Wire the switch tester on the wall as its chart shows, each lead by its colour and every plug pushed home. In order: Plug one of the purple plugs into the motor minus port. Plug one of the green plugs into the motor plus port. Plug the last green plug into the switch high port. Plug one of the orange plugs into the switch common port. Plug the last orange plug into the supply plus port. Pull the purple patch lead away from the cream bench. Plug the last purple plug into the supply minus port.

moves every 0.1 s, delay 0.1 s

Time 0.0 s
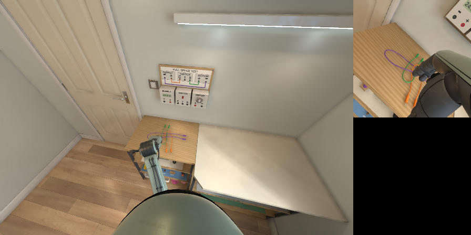C545 R464683354500600500501500600115t519487648i527625649m505626650r484626645e497670256

hold
Rm500498500
Ri497500500m500477498r500488501
Ri495500500m501448482r500451492
Ri493500499m502435455r502429465
Rm502451449r503438437
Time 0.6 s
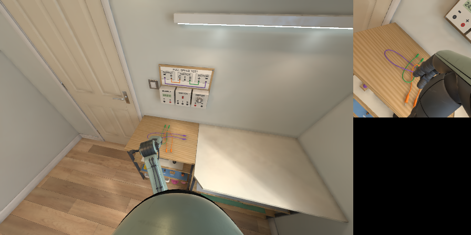C545 R464683354500600500501500600100t519487648i524625649m506588641r483595644e497670256

Rm502478462r503470443
Rm501495484
Rm501498492r500500491
Rm500499494r500500498
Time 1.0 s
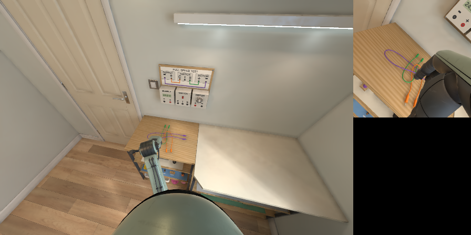C545 R464683354500600500501500600081t520487647i520621650m508553595r486549581e497670256

B500500502
Rm500500498 B500500507
B499500514
B499500521
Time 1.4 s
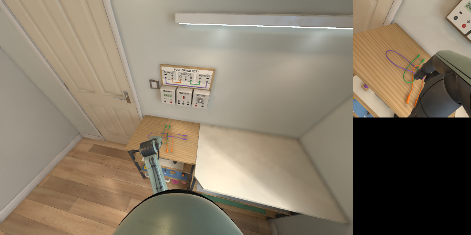C545 R464683354500600500501500600080t520487647i520621650m508552589r486549580e497670256

B499500527
R499500500 B499500533
R499500500 B498500539
B498500545
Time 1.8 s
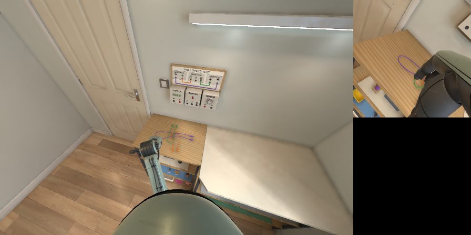C545 R464683354500600500501500600080t520487647i520621650m508552589r486549580e497670256

B498500549
B497500554
B497500558
B497500561
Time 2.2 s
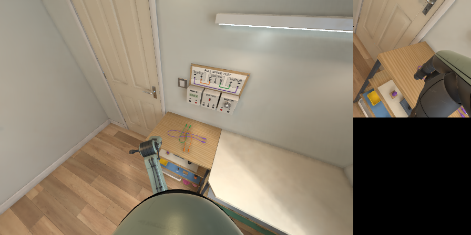C545 R464683354500600500501500600080t520487647i520621650m508552589r486549580e497670256

R499500499 B497500563
B497500565
R500500500 B497500567
B497500568
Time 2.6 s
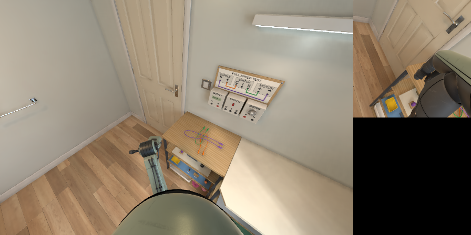C545 R464683354500600500501500600080t520487647i520621650m508552589r486549580e497670256

B497500568
B497500567
B497500565
B497500563
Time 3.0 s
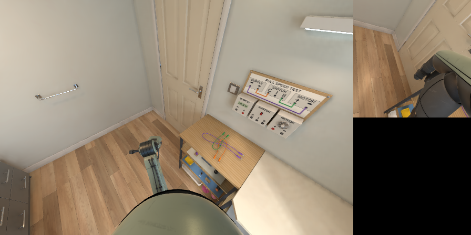C545 R464683354500600500501500600080t520487647i520621650m508552589r486549580e497670256

B497500560
B497500557
B498500553
B498500549
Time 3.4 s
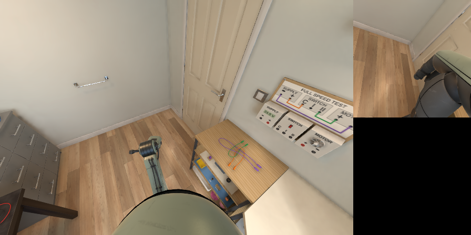C545 R464683354500600500501500600080t520487647i520621650m508552589r486549580e497670256

B498500544
R501500500 B498500538
B498500532
B499500526
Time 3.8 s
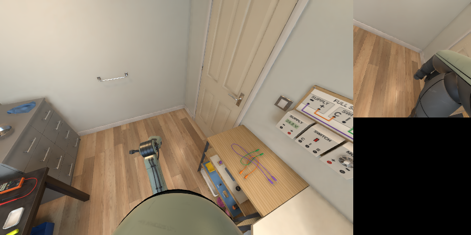C545 R464683354500600500501500600080t520487647i520621650m508552589r486549580e497670256

B499500519
B499500512
R501500501 B500500506
B503500502
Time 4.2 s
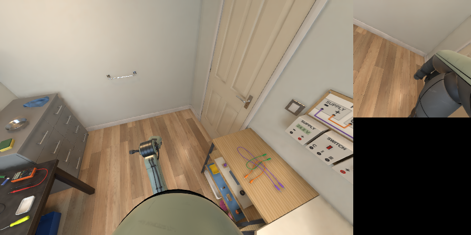C545 R464683354500600500501500600080t520487647i520621650m508552589r486549580e497670256

B508500500
B516500499
B524500499
R500501502 B531500499
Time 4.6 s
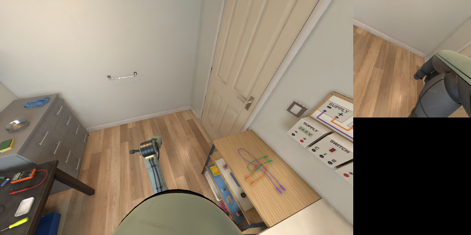C545 R464682354500600500501500600080t520487647i520621650m508552589r486549580e497670255

B538500499
B544500499
B549500499
B553500500
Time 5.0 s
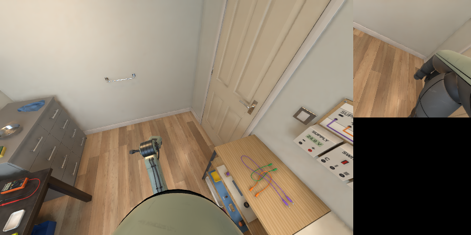C545 R464682354500600500501500600080t520487647i520621650m508552589r486549580e497670253

B557500500
B560500500
B561500500
B562500500
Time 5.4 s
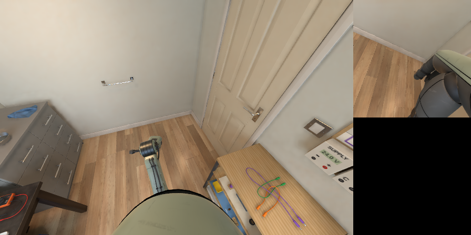C545 R464683354500600500501500600080t520487647i520621650m508552589r486549580e497670252

B562500500
B562500500
B559500500
B556500500
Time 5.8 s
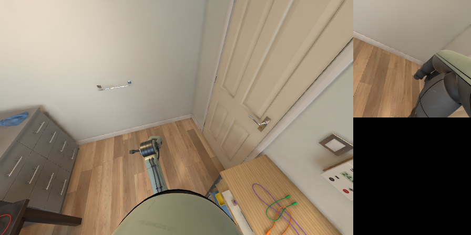C545 R464683354500600500501500600080t520487647i520621650m508552589r486549580e497670252

B552500500
B547500500
B542500500
B536500500
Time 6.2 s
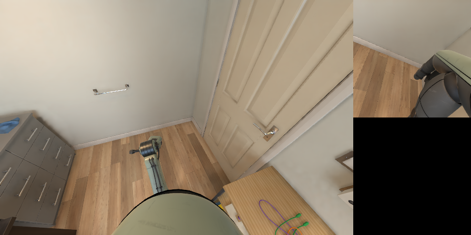C545 R464683354500600500501500600080t520487647i520621650m508552589r486549580e497670253

B529500500
B522500500
B515500500
B507500500
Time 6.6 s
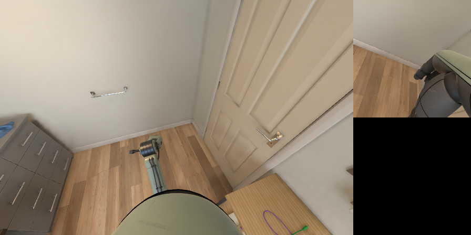C545 R464683354500600500501500600080t520487647i520621650m508552589r486549580e497670254

B502500498
B500500494
B501500487
B503500480
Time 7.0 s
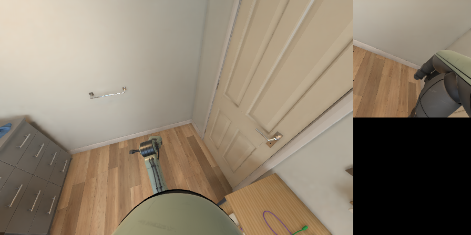C545 R464683354500600500501500600080t520487647i520621650m508552589r486549580e497670256

R501501501 B504500473
B504500467
R501500500 B505500461
B506499456
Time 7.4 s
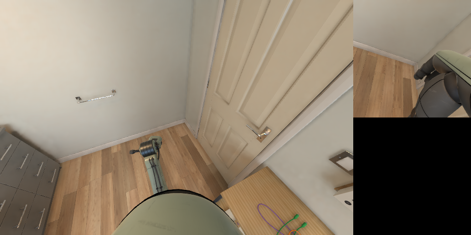C545 R464683354500600500501500600080t520487647i520621650m508552589r486549580e496670255

B506499451
B507499447
B508499444
R501499500 B508499440
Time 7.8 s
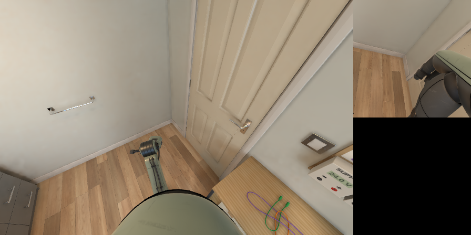C545 R465683354500600500501500600080t520487647i520621650m508552589r486549580e496670255

B508499438
B508499435
B508499433
B509499432
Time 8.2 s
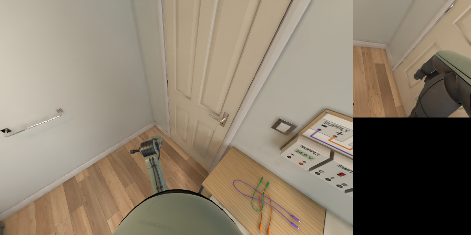C545 R465683354500600500501500600080t520487647i520621650m508552589r486549580e496670255

B509499433
B509499434
B508499434
B508499435
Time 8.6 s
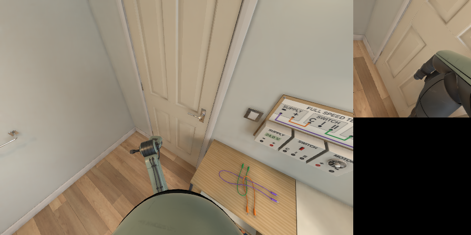C545 R465683354500600500501500600080t520487647i520621650m508552589r486549580e496670255

B508499437
R500500500 B508499440
B507499444
B506499448
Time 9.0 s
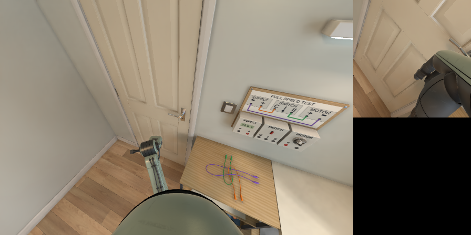C545 R465683354500600500501500600080t520487647i520621650m508552589r486549580e496670255

B506499453
B506499457
B505499463
R499500500 B504499469
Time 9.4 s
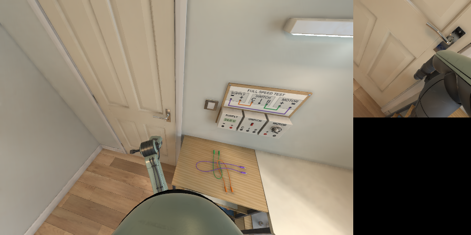C545 R465683354500600500501500600080t520487647i520621650m508552589r486549580e496670255

B503499474
B502499480
B501499487
R499500500 B500499493
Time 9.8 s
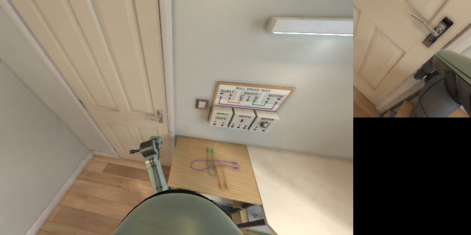C545 R464683354500600500501500600080t520487647i520621650m508552589r486549580e496670256

hold
hold
R502499500i500501500 B500500500
R512494499t500503501i500497500
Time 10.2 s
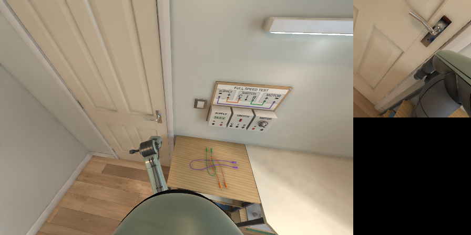C545 R464683354500600500501500600080t520487647i520621650m508552589r486549580e497670256

R524489498t500507501i500494500
R536485497501501500500t500510501i500491500
R546484495502502500500t500511501i500490500
R553484494502502500500t500511500i500490500
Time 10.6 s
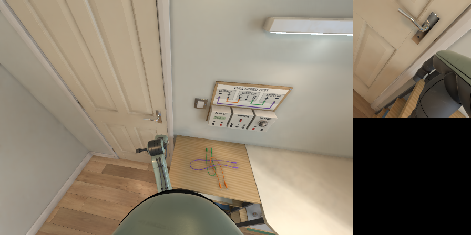C545 R477677353500600501502499600068t520495649i520613650m508552589r486549580e499670255

R558484494502501500500t500511500i500489498
R558484495502501500500t500510500i500489492
R557485495502502499500t500508497i501489486
R555485495502502499500t500509491i502490483
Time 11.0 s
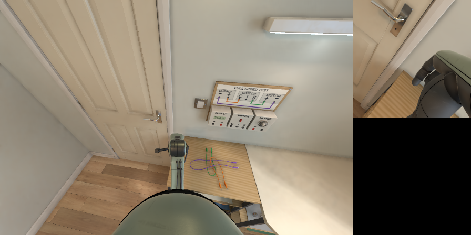C545 R501670351499600505504495600048t520508649i520597645m508552589r486549580e502670252

R554485495t501510485i502491488
R555486496501501499500t502510482i502491494
R556486496502502499500t502509488i501490499
R557486495502502499500t501509494i501490500
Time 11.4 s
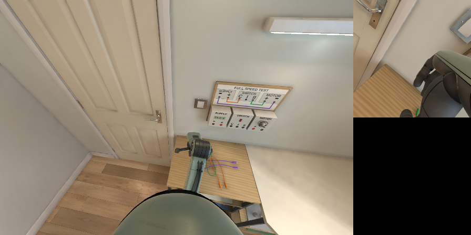C545 R526664349499600508506492600029t522521632i523585631m508552589r486549580e507670256

R558485494502502499500t500510498i501489500
R559485495t500508499i500495499
R559485495501502500500t500506500i500496500
R559485495502502500500t500506500
